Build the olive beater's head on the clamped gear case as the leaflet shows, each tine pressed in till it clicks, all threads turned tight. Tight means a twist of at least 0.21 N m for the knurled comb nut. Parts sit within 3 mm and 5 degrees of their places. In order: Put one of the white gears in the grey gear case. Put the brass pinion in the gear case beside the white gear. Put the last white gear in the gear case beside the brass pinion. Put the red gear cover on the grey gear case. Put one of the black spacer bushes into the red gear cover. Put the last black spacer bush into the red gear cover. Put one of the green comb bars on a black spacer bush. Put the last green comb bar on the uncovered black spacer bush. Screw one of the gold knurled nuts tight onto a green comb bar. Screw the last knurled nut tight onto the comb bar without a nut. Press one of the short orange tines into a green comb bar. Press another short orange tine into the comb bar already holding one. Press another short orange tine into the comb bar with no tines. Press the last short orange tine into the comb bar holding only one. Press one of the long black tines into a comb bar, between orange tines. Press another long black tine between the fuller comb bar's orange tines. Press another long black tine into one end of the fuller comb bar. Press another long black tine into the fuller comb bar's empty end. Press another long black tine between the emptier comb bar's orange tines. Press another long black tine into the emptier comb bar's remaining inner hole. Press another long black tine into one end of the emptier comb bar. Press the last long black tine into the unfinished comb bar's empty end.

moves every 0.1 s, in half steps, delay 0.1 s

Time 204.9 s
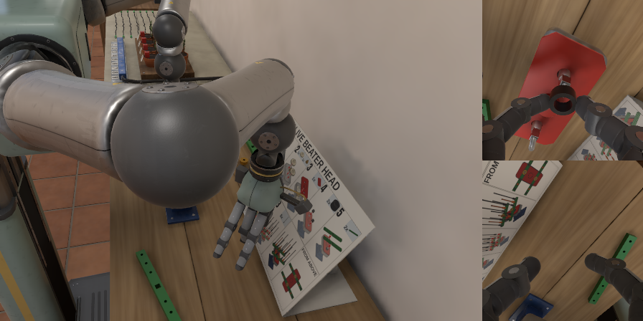C536 R519631372500600500446500416041t500470645i523599633m500529646r477603629e490538309 L466641454504599490579502561020t500520645i523421645m500482646r477416643e461543529

L497534501e508522497
L497538501e508524497
L497536503
L497526503
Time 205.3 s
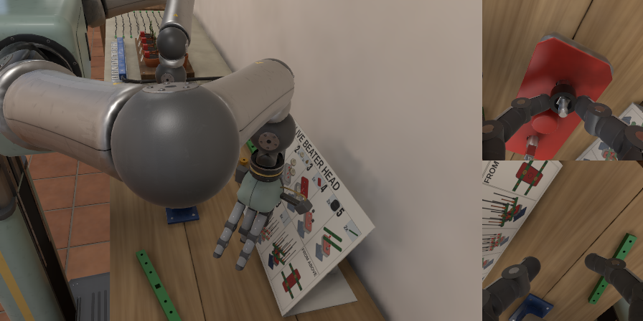C536 R519631372500600500446500416041t500470645i523599633m500529646r477603629e490538309 L466648454504599490579502561019t500519644i523421645m500482646r477416643e462548528

L497514501
hold
hold
hold
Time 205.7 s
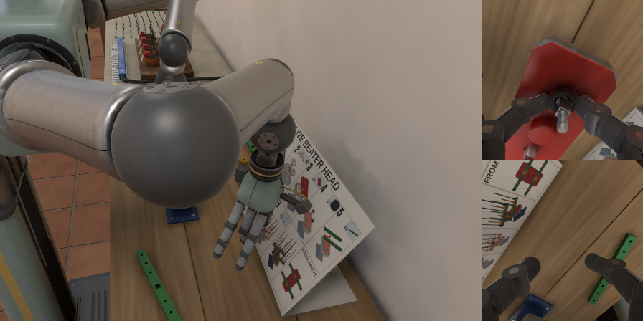C536 R519631372500600500446500416041t500470645i523599633m500529646r477603629e490538309 L466651454505599490579502561019t500519644i523421645m500482646r477416643e463551528

hold
Lt500495498m500508498r500498499
Lt500501500m500501500r500499500
Lm500499500
Lt500501500
Lt500501500m500499499
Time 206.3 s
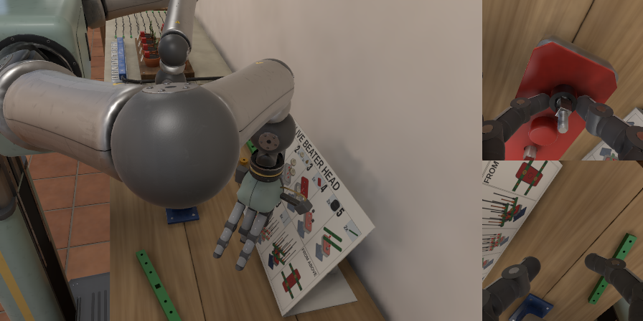C536 R519631372500600500446500416041t500470645i523599633m500529646r477603629e490538309 L466651454504599490579502561022t500521644i523421645m500481646r477416643e463551528

Lt500502500i500498499m500499500
Lt500506500i500494497m500495500r500496498
Lt500509500i500486492m500493500r500489493
Lt500510500i500483490r500488491
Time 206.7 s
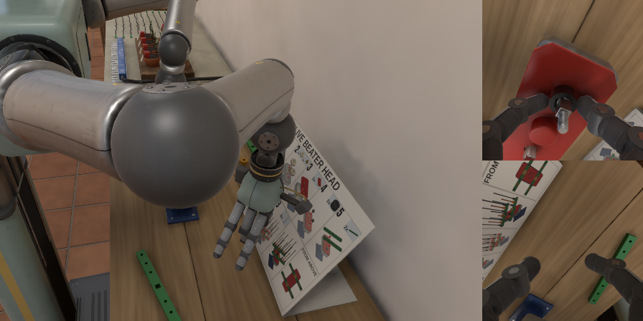C536 R519631372500600500446500416041t500470645i523599633m500529646r477603629e490538309 L466651454504599490579502561027t500523644i523418643m500478646r477413641e463551528

Lt500509501i500484490m500496501r500492494
Lt500507501i500489492
Li500493495r500489491
L499498502i500497497
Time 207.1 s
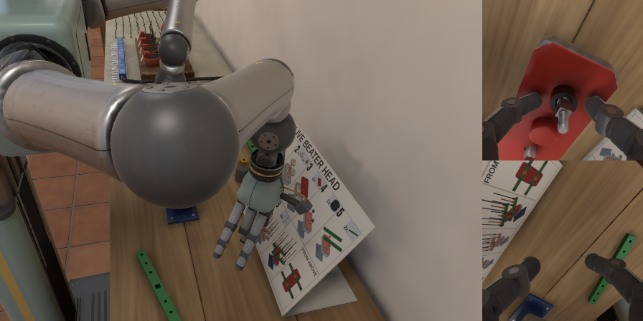C536 R519631372500600500446500416041t500470645i523599633m500529646r477603629e490538309 L466651454504599490579502561040t500531645i523400632m500473647r477407637e463551528

L499496502i500497497r500492493
L499482502t500499500
L497460503t500497500r500499499
L502442514t500496500
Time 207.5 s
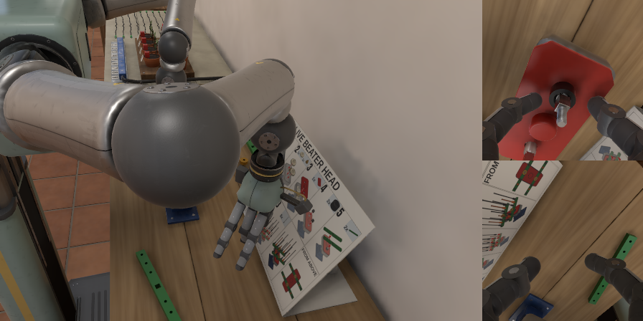C536 R519631373500600500446500416041t500470645i523599633m500529646r477603629e490538309 L466648454504599490579502561042t500533645i523398629m500473647r477399630e463550528

L509430533r500499499
L521430556502500501500
L527438576504500502500e433458555
L530448589504500502500e428470555
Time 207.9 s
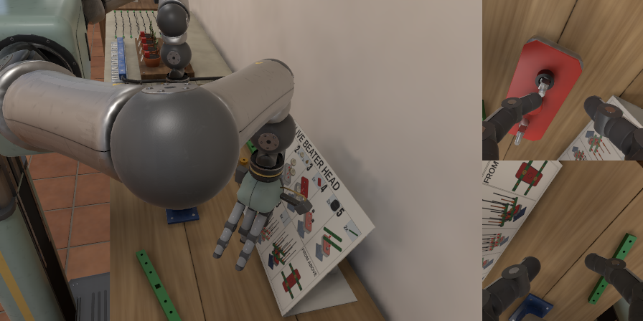C536 R519631372500600500446500416041t500470645i523599633m500529646r477603629e490538309 L469634463504600491579502561039t500530645i523398629m500473647r477398629e454540536

L532454592504500502500e429464544
L533456595505500503500e432458533
L533454595505500503500e441466523
L532456594505500503500e447464515
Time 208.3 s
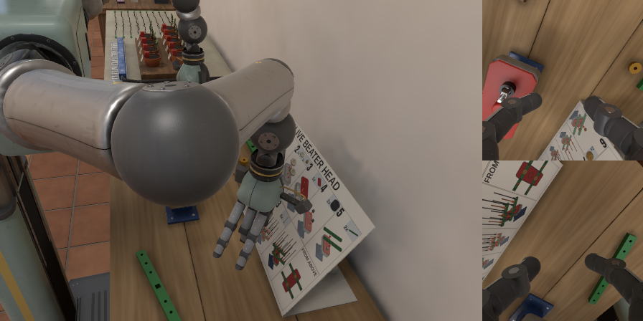C536 R519631373500600500446500416041t500470645i523599633m500529646r477603629e490538309 L477624483503600494580501561039t500529645i523398629m500473647r477397629e438532546

L531454596506498501500e453466511
L529456595506498501500e461468504
L527460594505500503500e468468498
L529464599e477478498
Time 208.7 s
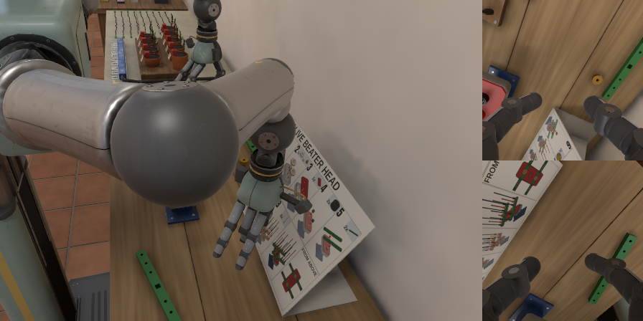C536 R519631373500600500446500416041t500470645i523599633m500529646r477603629e490538309 L484614504501600498579500561039t500529645i523398629m500473647r477397629e427525549

L529470599504500502500
L527478603
L529486604
L526494596503500499500
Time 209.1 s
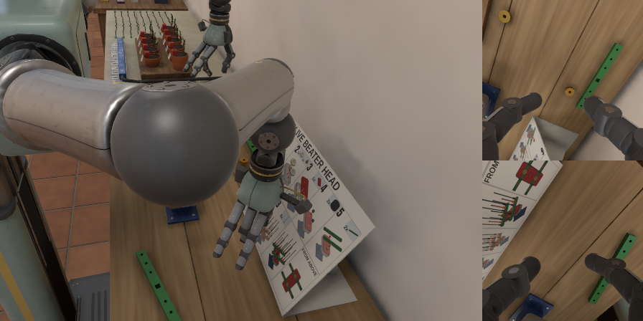C536 R519631373500600500446500416041t500470645i523599633m500529646r477603629e490538309 L491609526500600499579501561039t500529645i523398629m500473647r477397629e422522550

L522506581
L516518556
L508528530e514508498
L502524514
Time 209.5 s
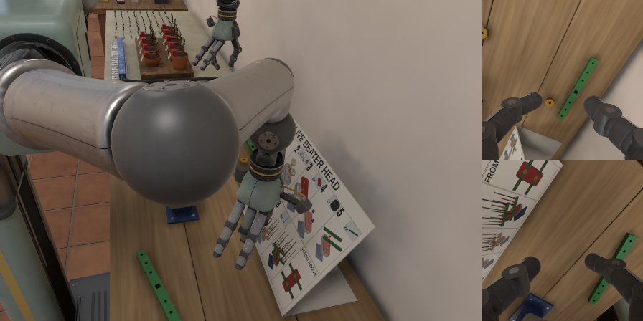C536 R519631373500600500446500416041t500470645i523599633m500529646r477603629e490538309 L496611542500600499579500561039t500529645i523398629m500473647r477397629e423524551

L500510504
hold
hold
hold
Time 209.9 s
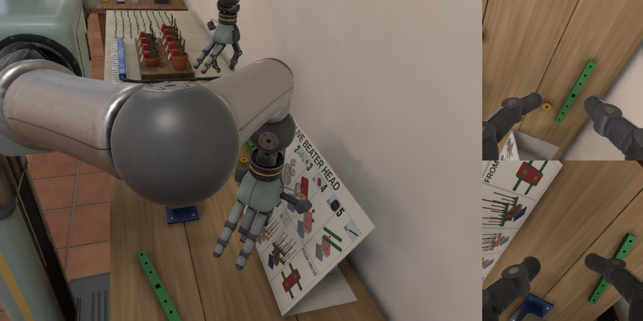C536 R519631373500600500446500416041t500470645i523599633m500529646r477603629e490538309 L496613543500600500579500561039t500529645i523398629m500473647r477397629e424525551

hold
L497498497
hold
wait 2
L498500499 B497499500
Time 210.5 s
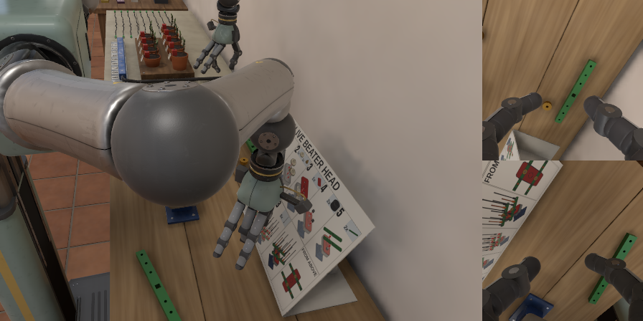C536 R519631373500600500446500416041t500470645i523599633m500529646r477603629e490538309 L496613543500600500579500561039t500529645i523398629m500473647r477397629e423525551

B486495500
B471490500
B459485500
B450482500
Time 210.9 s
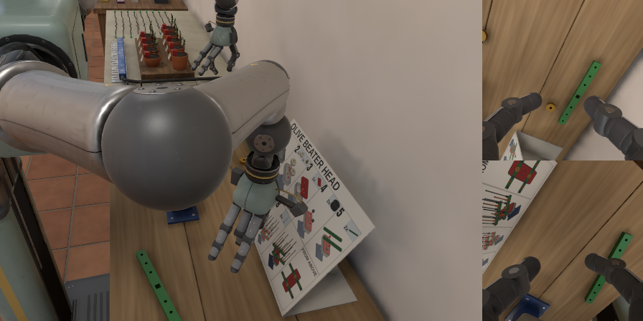C536 R515631370500600499446499416041t500470645i523599633m500529646r477603629e485538305 L492615540500600499579501561039t500529645i523398629m500473647r477397629e418525547

B446481501
B448482501
B456484500
B469489500
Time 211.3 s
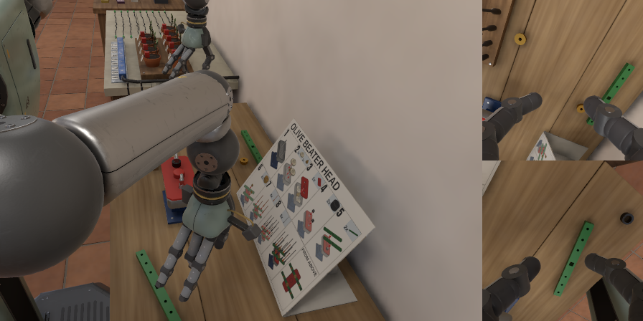C536 R494630354501600500446500416041t500470645i523599633m500529646r477603629e466538290 L471613524501600500579499561039t500529645i523398629m500473647r477397629e399525533

B482494500
hold
hold
hold
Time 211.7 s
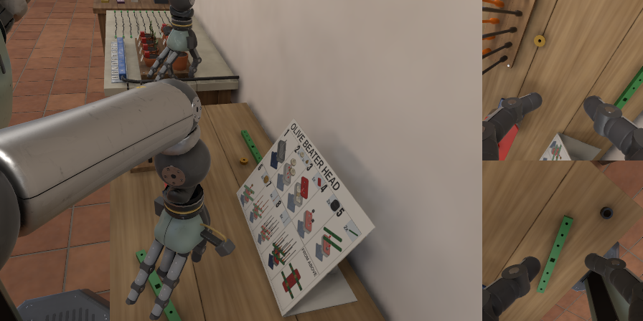C536 R486631348500600500446500416041t500470645i523599633m500529646r477603629e458538285 L464613518501600500579499561039t500529645i523398629m500473647r477397629e392525527

hold
hold
hold
hold
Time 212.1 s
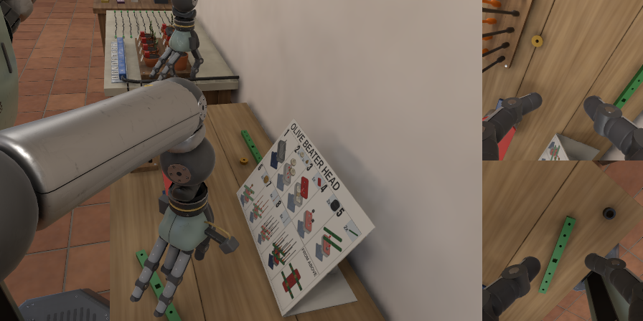C536 R487631349500600500446500416041t500470645i523599633m500529646r477603629e458538285 L464614519500600500579500561039t500529645i523398629m500473647r477397629e392525527

hold
hold
hold
R488516488t500499500m500501500
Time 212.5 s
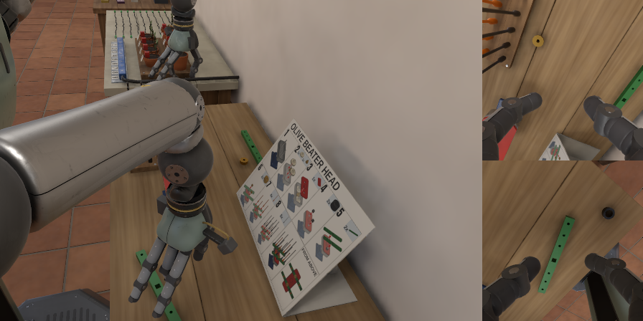C536 R487631349500600500446500416041t500470645i523599633m500529646r477603629e458538285 L464614519500600500579500561039t500529645i523398629m500473647r477397629e392525527

R479536475
R474556461
R467570452
R464578448
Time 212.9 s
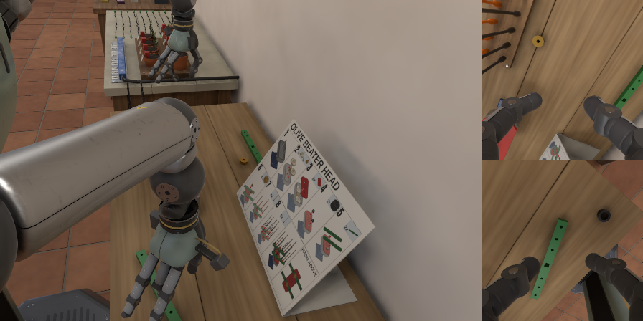C536 R484638344500600500446500416042t500469645i523599633m500529646r477603629e456543281 L464613519500600500579500561039t500529645i523398629m500473647r477397629e392525527

R463582448
R465582451e465556462
R467580452e466558469
R472574461e473546477
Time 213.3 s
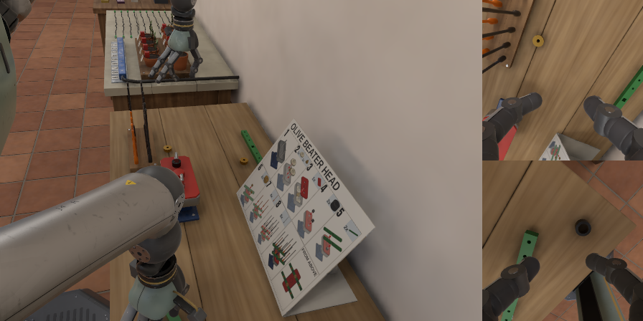C536 R476656333500600500446500416042t500469645i523599633m500529646r477603629e449555272 L464613519500600500579500561039t500529645i523398629m500473647r477397629e392525527

R478566472e480536486 Le505502498
R486552483e492524494
R493536492e502514501
R498518499
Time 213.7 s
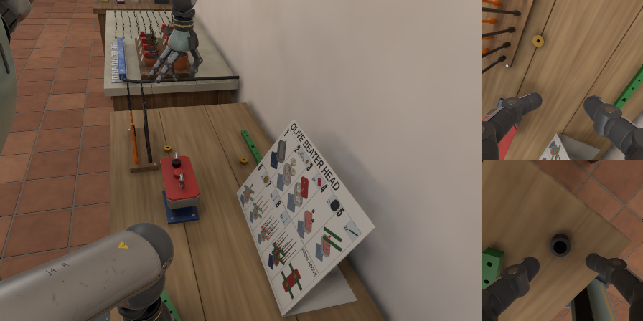C536 R471671327500600500446500416043t500469645i523599633m500529646r477603629e444563269 L464613519500600500579500561039t500529645i523398629m500473647r477397629e392525527

R499504502
hold
hold
R495516506t500501500m500499500
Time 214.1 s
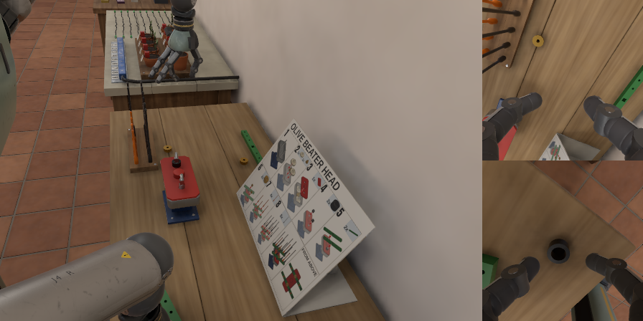C536 R471673327500600500446500416043t500469645i523599633m500529646r477603629e444564269 L464614519500600500579500561039t500529645i523398629m500473647r477397629e392525527

R495534511t500505500m500495500
R498536510t500508500m500492500
R498528504t500511500m500489500
R498514499t500501500m500498500
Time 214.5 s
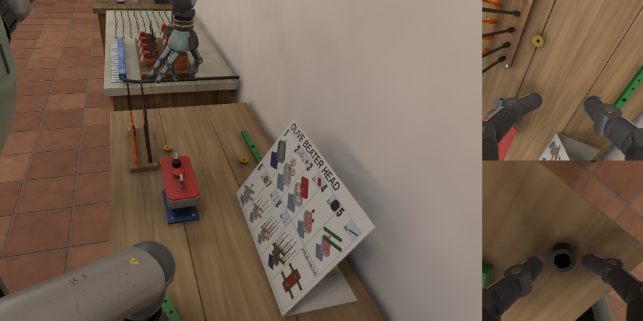C536 R471680328500600500446500416033t500474645i523599633m500524646r477603629e447566271 L464614519500600500579500561039t500529645i523398629m500473647r477397629e392525527

R498504499t500505499i500503498m500493498r500499501
Rt500501500i500504496m500499500r500500499
Rt500504500m500496500
Rt500499501m500502501
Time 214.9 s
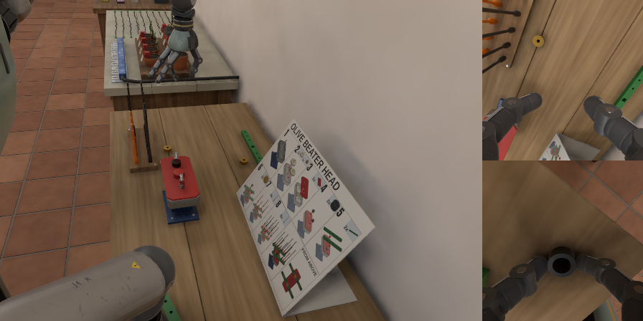C536 R471681328500600500446500416024t500478644i523601630m500520646r477601631e448567272 L464613519500600500579500561039t500529645i523398629m500473647r477397629e392525527

R498496499t500503499i500500501m500495498r500501499
R497482501t500507498i500496504m500489496r500499501
R497464505t500511496i500494505m500484494r500496503
R495446524i500493506r500494504
